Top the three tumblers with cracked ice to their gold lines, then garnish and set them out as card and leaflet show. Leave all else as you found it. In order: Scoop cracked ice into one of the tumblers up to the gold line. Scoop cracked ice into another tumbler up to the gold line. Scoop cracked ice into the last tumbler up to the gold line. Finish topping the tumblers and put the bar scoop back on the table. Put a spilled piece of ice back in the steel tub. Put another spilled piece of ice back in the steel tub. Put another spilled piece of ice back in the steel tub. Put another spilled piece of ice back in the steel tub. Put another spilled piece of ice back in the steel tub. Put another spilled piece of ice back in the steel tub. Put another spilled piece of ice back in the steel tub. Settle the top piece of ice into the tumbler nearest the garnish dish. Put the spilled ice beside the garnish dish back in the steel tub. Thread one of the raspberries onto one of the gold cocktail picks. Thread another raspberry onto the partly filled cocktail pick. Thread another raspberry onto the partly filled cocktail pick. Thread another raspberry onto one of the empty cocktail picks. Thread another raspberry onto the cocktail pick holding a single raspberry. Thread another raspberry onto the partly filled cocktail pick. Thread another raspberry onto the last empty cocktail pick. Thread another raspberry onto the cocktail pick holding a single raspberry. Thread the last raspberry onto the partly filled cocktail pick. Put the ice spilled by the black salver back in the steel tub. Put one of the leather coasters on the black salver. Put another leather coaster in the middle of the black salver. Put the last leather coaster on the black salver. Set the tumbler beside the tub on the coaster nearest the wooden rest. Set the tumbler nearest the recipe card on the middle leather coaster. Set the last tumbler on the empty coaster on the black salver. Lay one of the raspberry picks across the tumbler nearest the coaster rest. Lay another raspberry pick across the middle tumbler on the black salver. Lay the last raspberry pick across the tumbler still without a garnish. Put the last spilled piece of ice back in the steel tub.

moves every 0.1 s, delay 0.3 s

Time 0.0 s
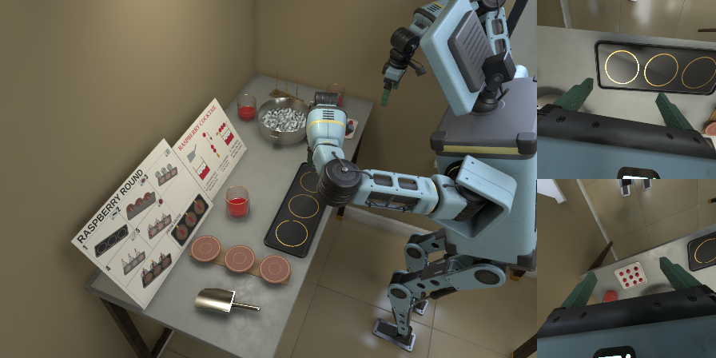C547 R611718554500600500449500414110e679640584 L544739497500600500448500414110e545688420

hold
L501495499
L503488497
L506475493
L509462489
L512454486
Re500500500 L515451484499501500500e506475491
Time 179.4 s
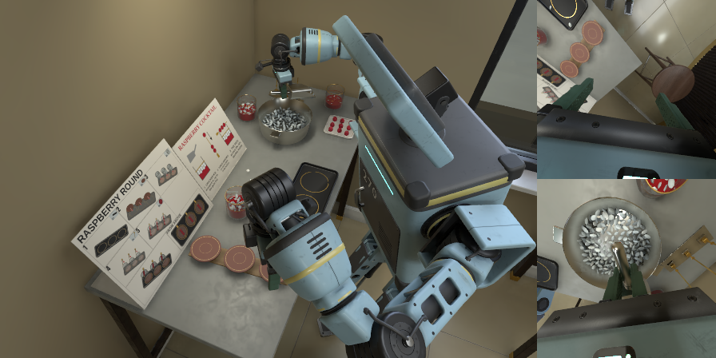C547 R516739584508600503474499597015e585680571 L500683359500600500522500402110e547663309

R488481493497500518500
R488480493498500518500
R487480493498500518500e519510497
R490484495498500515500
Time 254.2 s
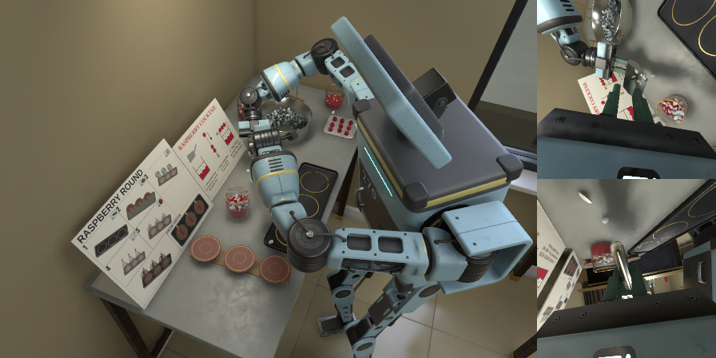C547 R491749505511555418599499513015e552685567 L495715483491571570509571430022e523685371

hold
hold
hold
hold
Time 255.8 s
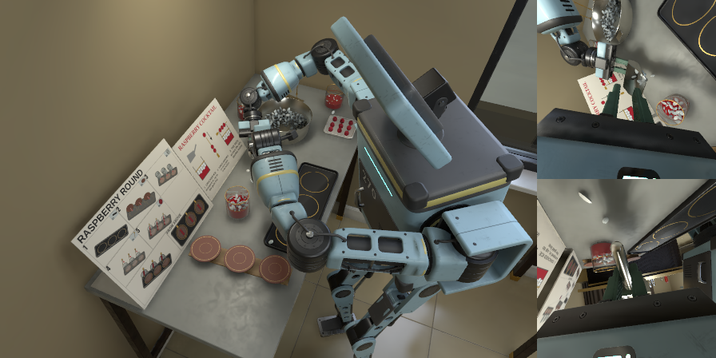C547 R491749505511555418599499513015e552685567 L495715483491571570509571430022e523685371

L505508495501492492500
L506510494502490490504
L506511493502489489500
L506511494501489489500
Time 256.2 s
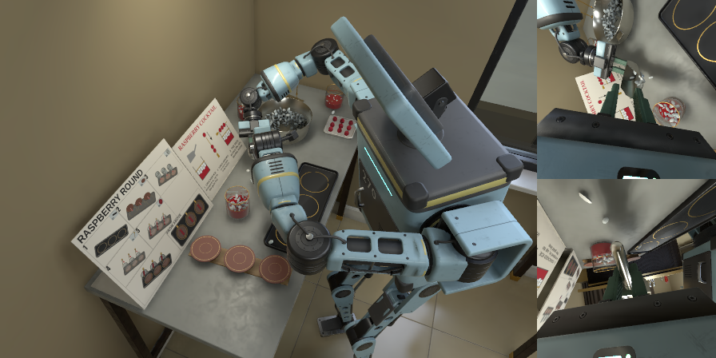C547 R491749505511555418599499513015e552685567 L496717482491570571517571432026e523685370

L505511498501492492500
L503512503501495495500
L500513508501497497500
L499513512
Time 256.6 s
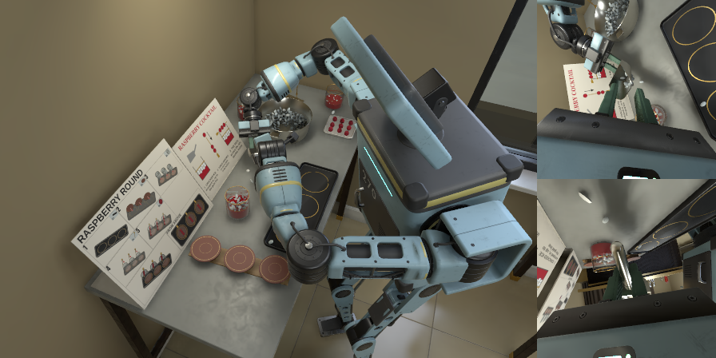C547 R491749505511555418599499513015e552685567 L498722480491570571539568438030e523688366

L499510511
L499507507
hold
L499501500
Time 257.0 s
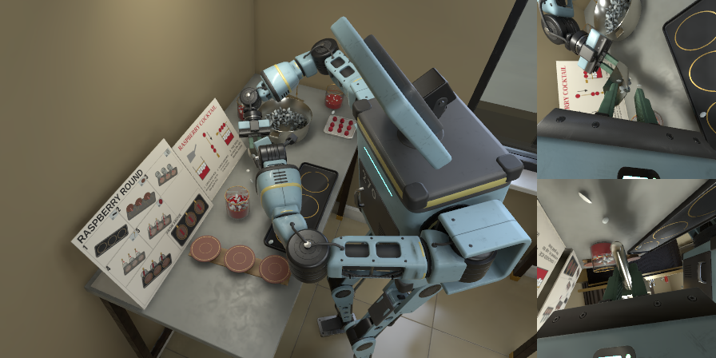C547 R491749505511555418599499513015e552685567 L498727483491569571543567440030e523692369

L500500500500500500496
hold
L500500500500500500496
hold
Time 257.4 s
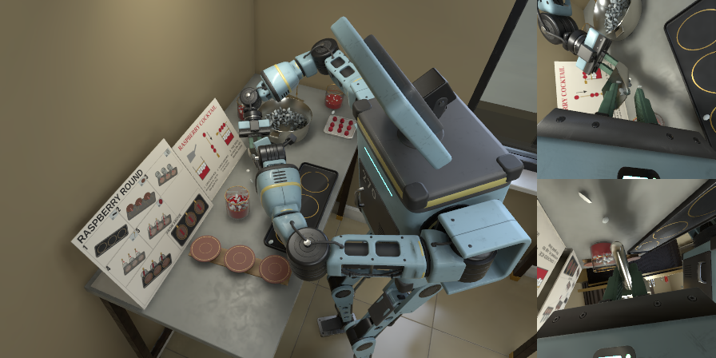C547 R491749505511555418599499513015e552685567 L498728485491569571543567440030e524693371

L500500500500500500496
hold
L500500500500500500496
hold
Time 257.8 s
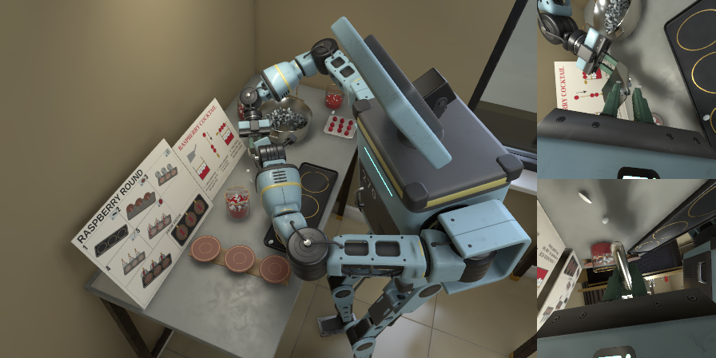C547 R491749505511555418599499513015e552685567 L498728485491569571543567440019e524693371

L500500500500500500496
hold
L500500500500500500497
hold
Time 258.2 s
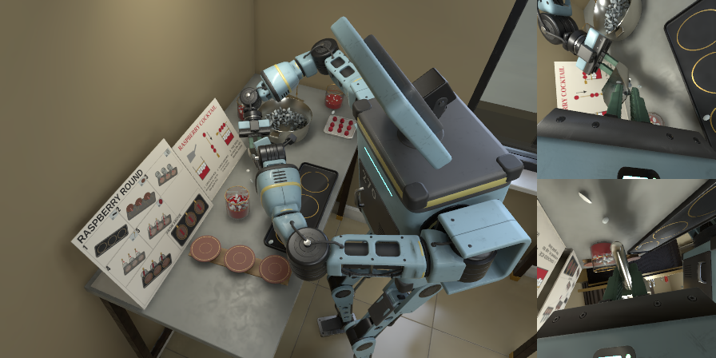C547 R491749505511555418599499513015e552685567 L498728485491569571543567440011e524693371

hold
hold
hold
hold
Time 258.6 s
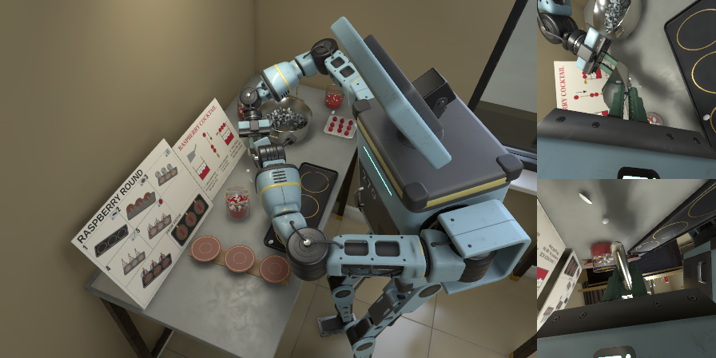C547 R491749505511555418599499513015e552685567 L498728485491569571543567440010e524693371

hold
hold
hold
hold
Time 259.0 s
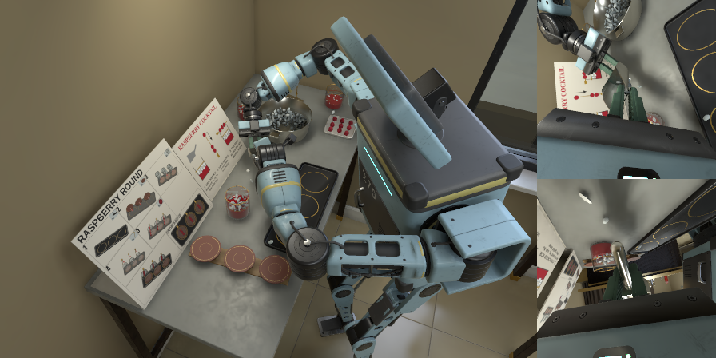C547 R491749505511555418599499513015e552685567 L498728485491570571543567440010e524693371

hold
hold
hold
hold
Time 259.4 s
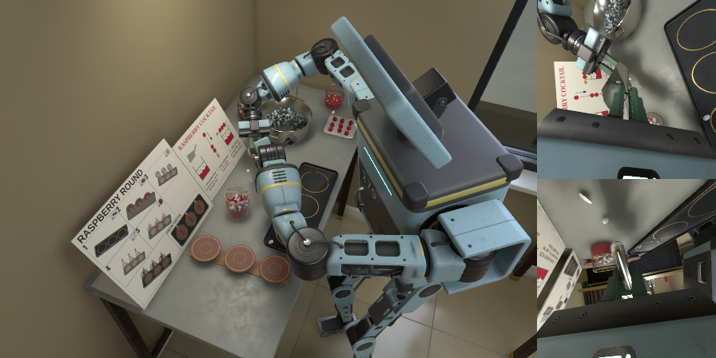C547 R491749505511555418599499513015e552685567 L498728485491569571543567440010e524693371

L500498498
L500496496e499494496
L501494494
L501492492
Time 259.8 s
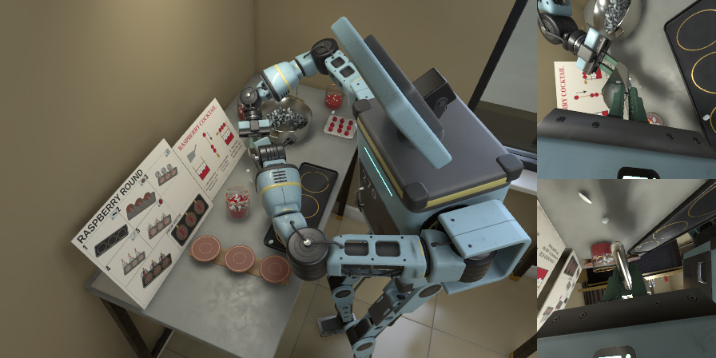C547 R491749505511555418599499513015e552685567 L498728485491569571543567440010e524693371

L501491492500501501500
L499491494499502502500
L497491498499505505500
L496491503499509509500
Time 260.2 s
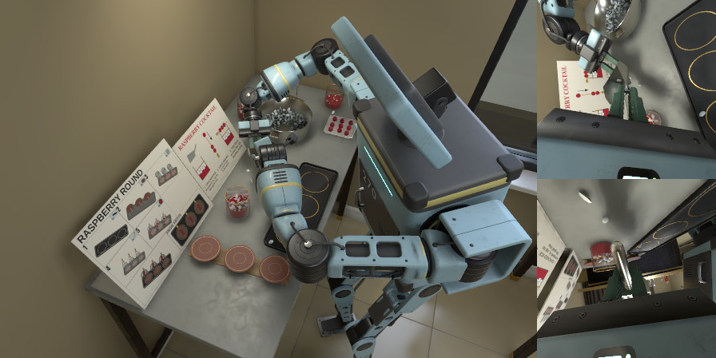C547 R491749505511555417599499513015e552685567 L498726482491569571543567440009e523691368

L494492506499511511500
L493492508499512512500
L494495509498510510500
L495500511499508508500
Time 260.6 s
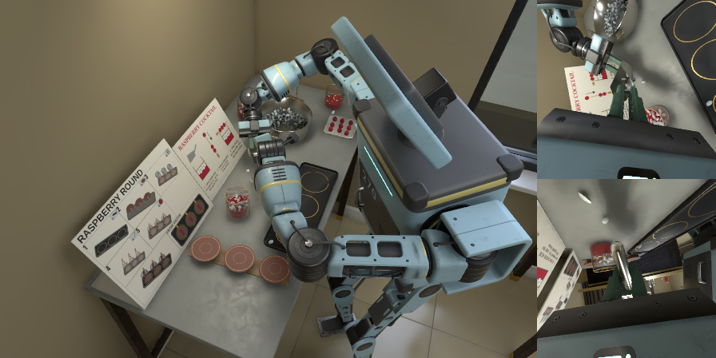C547 R491749505511555418599499513015e552685567 L497722481491570571533570436009e523689368

L496507513500505505500
L497513515
L498513514
L499510510
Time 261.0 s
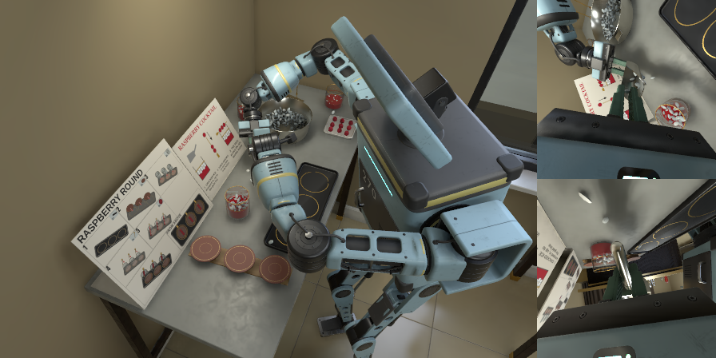C547 R491749505511555418599499513015e552685567 L494720486491570571510572431009e523688373

L500505505
hold
hold
hold
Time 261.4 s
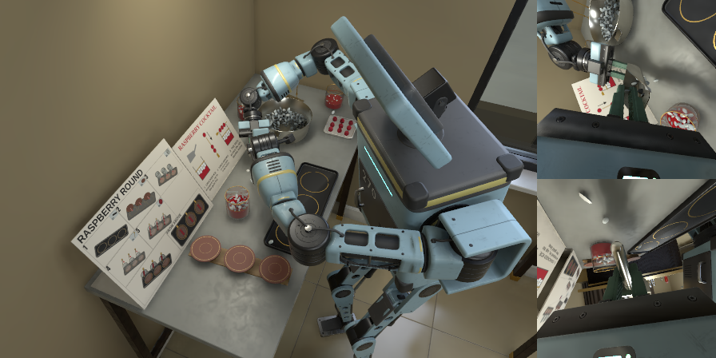C547 R491749505511555418599499513015e552685567 L494725491491570571509572431009e524691379

hold
L500500500500500500513
hold
hold
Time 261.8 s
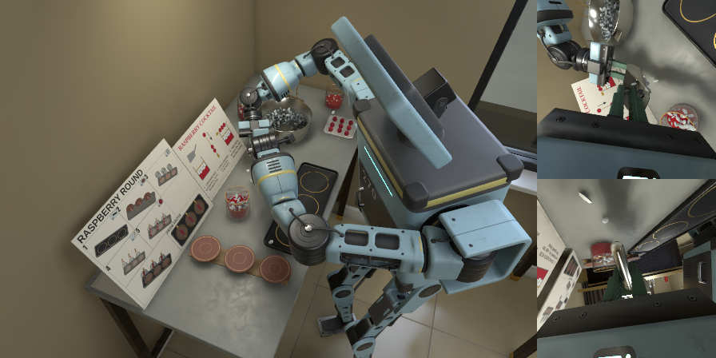C547 R491749505511555418599499513015e552685567 L494725491491569571509572431009e524691379

hold
hold
hold
hold
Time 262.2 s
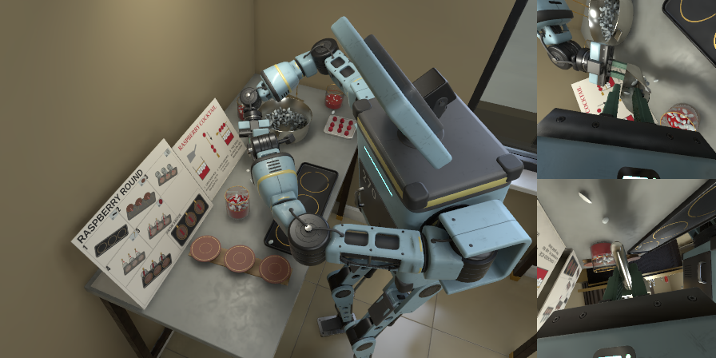C547 R491749505511555418599499513015e552685567 L494725491491569571509572431022e524691379

hold
L500500499
L500497497
L500493494
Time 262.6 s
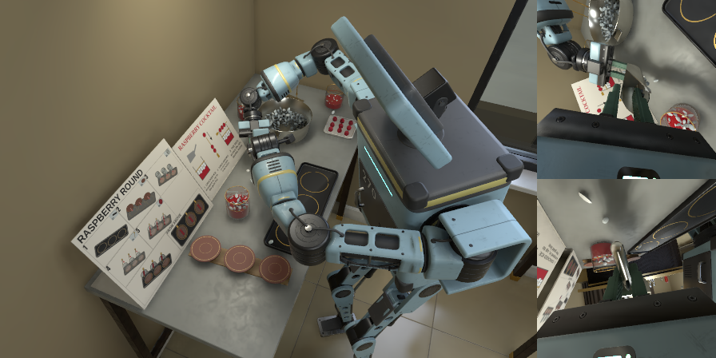C547 R491749505511555418599499513015e552685567 L494725491491569571509572431022e524691379

L501487489e497489488
L502482484
L503481484
L502484486
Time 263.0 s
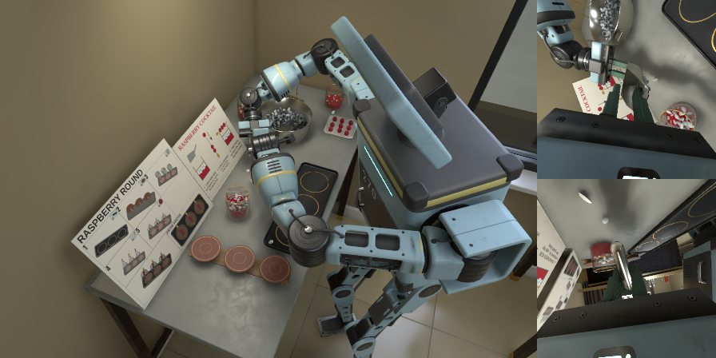C547 R491749505511555418599499513015e552685567 L494723489491569571509572431022e524690378

L501490492
hold
L500500500
hold
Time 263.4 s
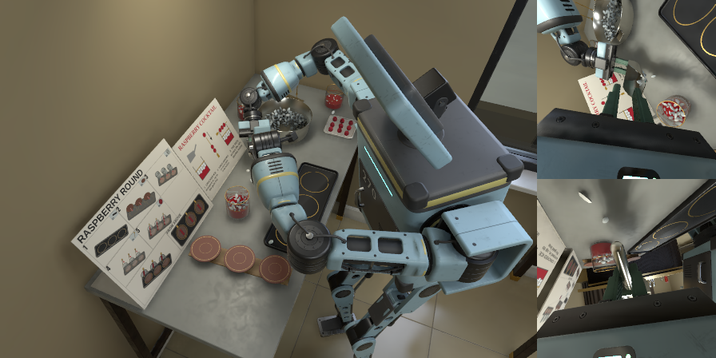C547 R491749505511555418599499513015e552685567 L495716483491569571509572431022e523686371

hold
hold
hold
hold
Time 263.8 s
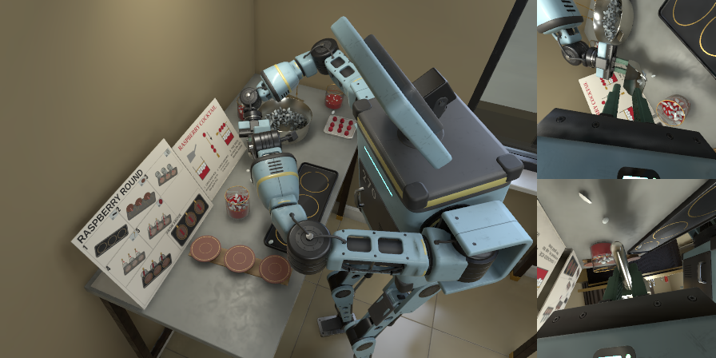C547 R491749505511555418599499513015e552685567 L495716483491569571509572431022e523685370

hold
hold
hold
hold
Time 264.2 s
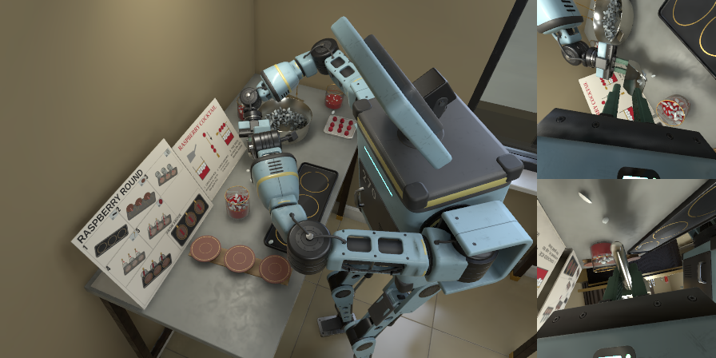C547 R491749505511555418599499513015e552685567 L495716483491570571509572431022e523685370

hold
hold
hold
hold
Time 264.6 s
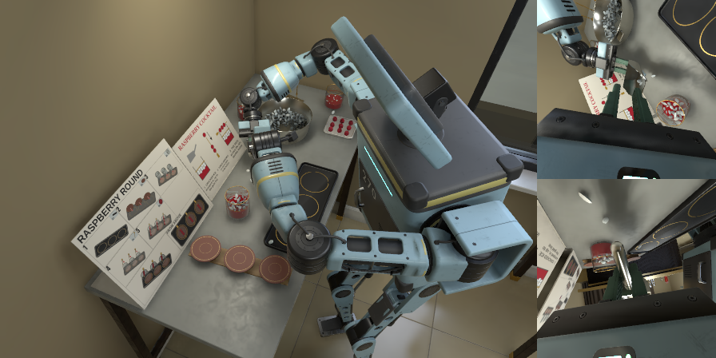C547 R491749505511555418599499513015e552685567 L495716483491569571509572431022e523685370

hold
hold
hold
hold
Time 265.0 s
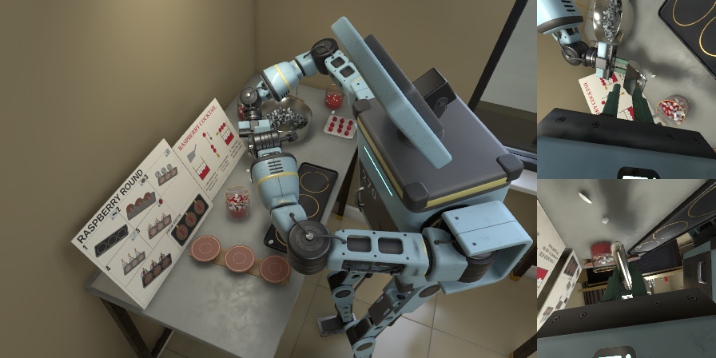C547 R491749505511555418599499513015e552685567 L495716483491569571509572431022e523685370

hold
hold
hold
hold
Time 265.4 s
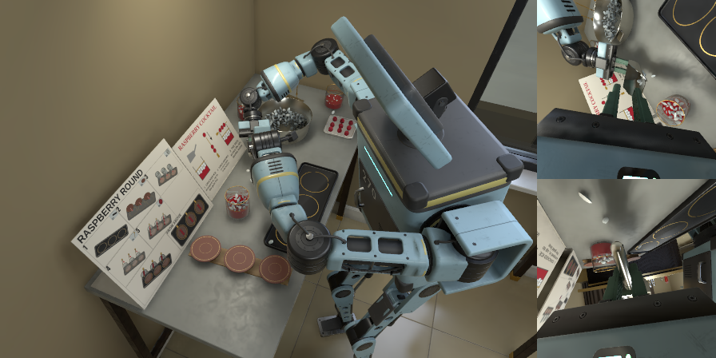C547 R491749505511555418599499513015e552685567 L495716483491569571509572431022e523685370

hold
hold
hold
hold
